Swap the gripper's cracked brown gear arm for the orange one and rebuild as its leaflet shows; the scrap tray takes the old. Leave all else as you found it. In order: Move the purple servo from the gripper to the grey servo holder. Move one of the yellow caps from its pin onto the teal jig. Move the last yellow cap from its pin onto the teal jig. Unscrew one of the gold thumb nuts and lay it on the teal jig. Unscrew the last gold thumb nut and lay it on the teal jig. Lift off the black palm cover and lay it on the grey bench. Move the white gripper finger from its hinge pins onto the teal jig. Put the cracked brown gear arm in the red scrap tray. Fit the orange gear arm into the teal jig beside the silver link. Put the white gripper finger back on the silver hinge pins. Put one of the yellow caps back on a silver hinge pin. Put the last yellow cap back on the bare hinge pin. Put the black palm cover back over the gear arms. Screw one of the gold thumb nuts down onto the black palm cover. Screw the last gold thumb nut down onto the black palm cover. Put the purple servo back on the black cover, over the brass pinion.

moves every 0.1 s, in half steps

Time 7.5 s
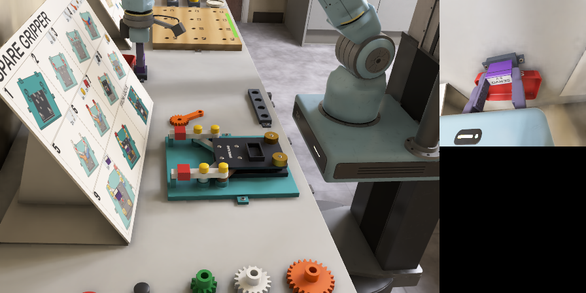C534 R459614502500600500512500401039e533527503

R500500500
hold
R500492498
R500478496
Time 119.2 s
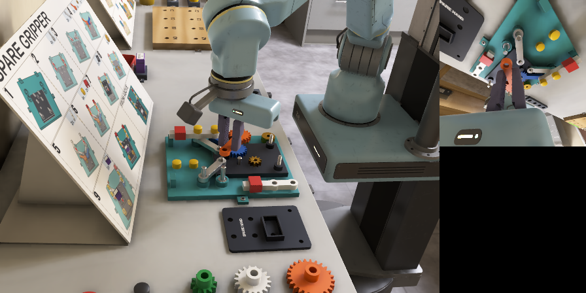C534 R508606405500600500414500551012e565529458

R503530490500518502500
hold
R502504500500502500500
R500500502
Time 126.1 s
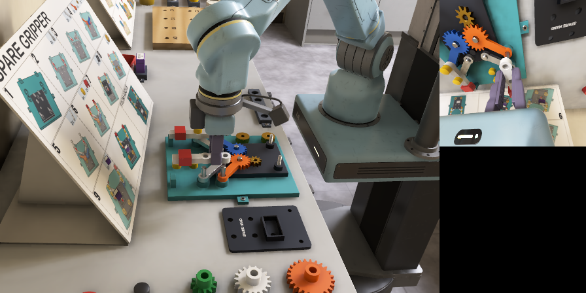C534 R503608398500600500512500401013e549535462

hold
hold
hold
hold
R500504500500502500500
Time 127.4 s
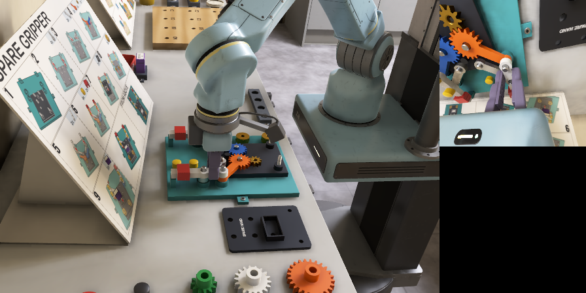C534 R503615398500600500511500401013e547537462

hold
hold
R500502500500500500510
R500502500500500500507
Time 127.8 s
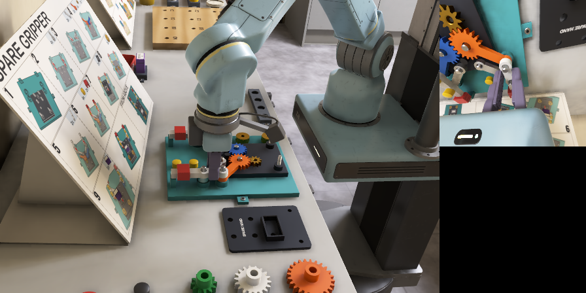C534 R503615398500600500511500401020e547537462

hold
hold
R500498500
R500486498
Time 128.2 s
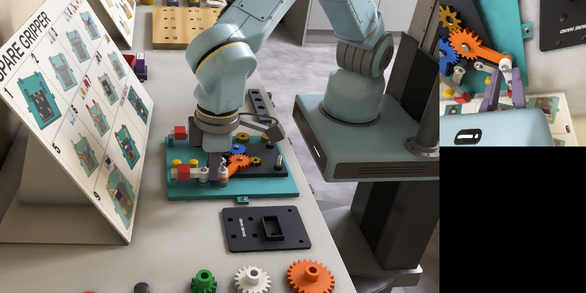C534 R503615398500600500511500401020e547537462

R500474496
R498462502
R491460511500500500503
R476470533
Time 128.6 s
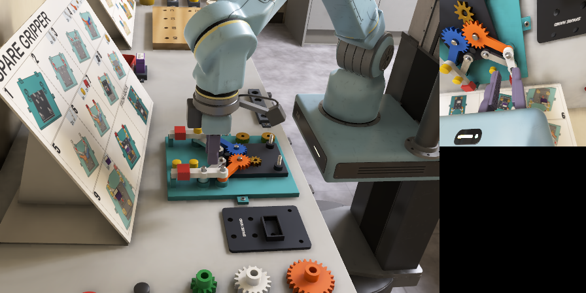C534 R502607400500600500511500401023e548535463

R464492550
R465510548
R474518533
R488530517
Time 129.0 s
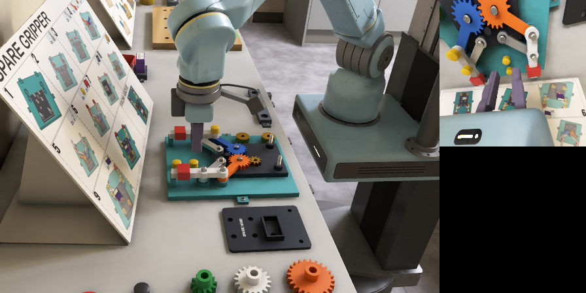C534 R495609409500600500511500401023e545533468

R495534507
R500524500
hold
hold
hold
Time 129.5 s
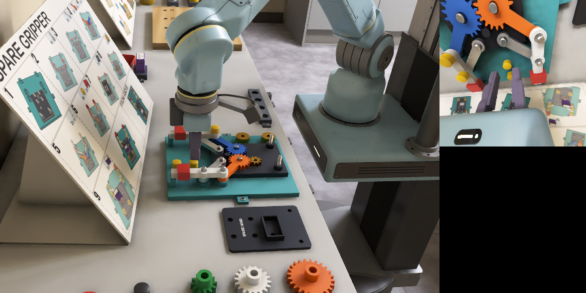C534 R495613409500600500511500401023e544534468

R500512500
R500524500
R500530500
R500526500498498502486
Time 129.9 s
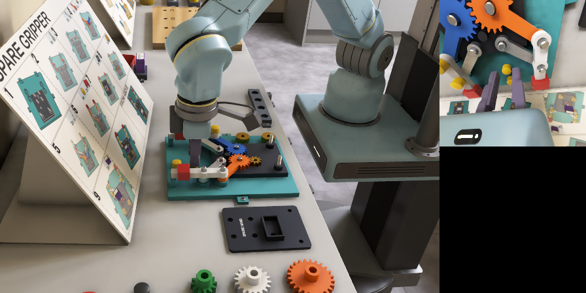C534 R495618409500600500511500401023e543536467

R498516502
R498506504500500500500
R500502504
hold
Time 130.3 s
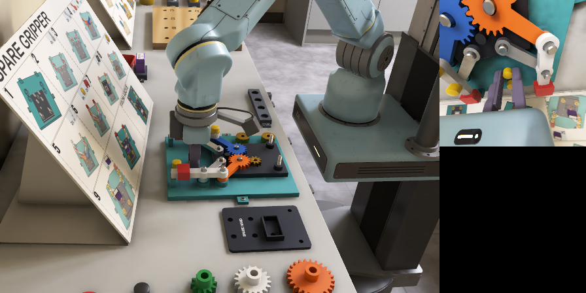C534 R495620409499600499512499401015e543536468

hold
hold
R500484500
R500464500
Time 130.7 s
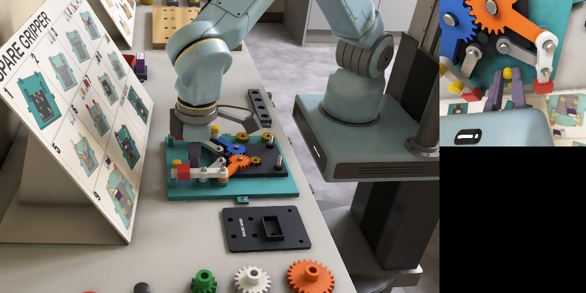C534 R495617410499600499512499401015e543535468

R502442500
R506436495
R518450482
R535478468
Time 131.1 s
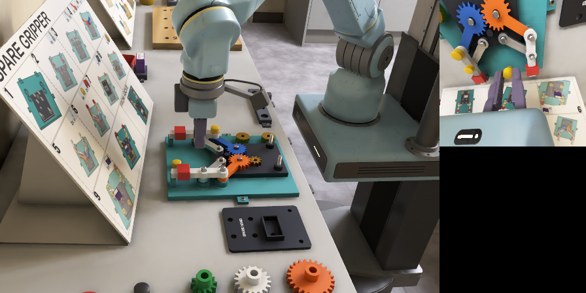C534 R498606407499600499512499401015e546532469

R549496456
R555502453
R540512465
R520520482
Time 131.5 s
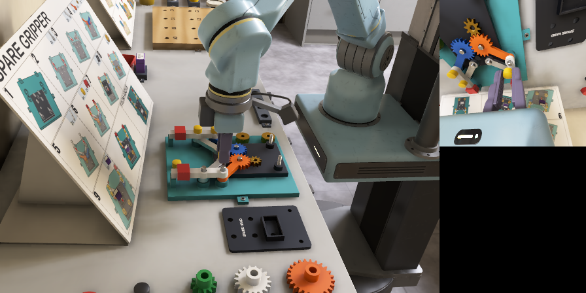C534 R507608399499600500512500401015e551532464

R506514495
hold
R500500500
hold
R500502500
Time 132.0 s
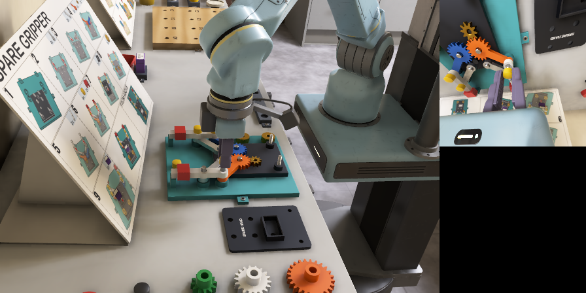C534 R507609398499600499512499401015e550533463

R500506500
R498514500
R498518500
R500520500
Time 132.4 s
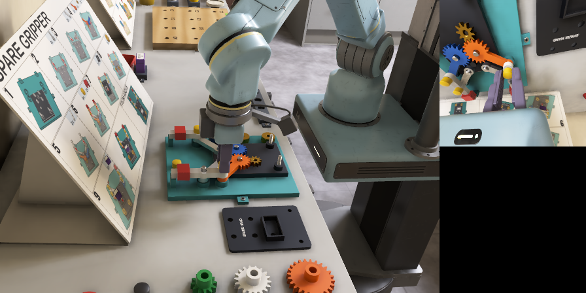C534 R507612398499600499512500401015e550534463

R500520500
R500522500
R500524500
R500520500
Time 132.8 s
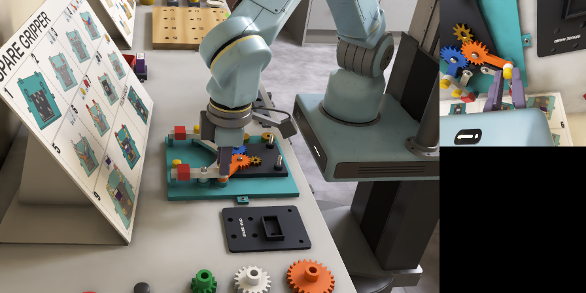C534 R507613398499600499512499401015e550534463

R500512500
R500504500
R500502500
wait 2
R500502500500500500510
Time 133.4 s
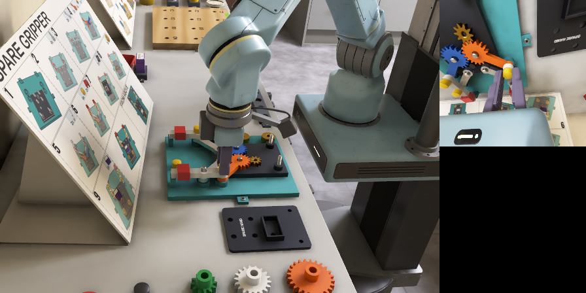C534 R507613398499600499512499401015e550534463

R500502500500500500507
hold
hold
R500492498
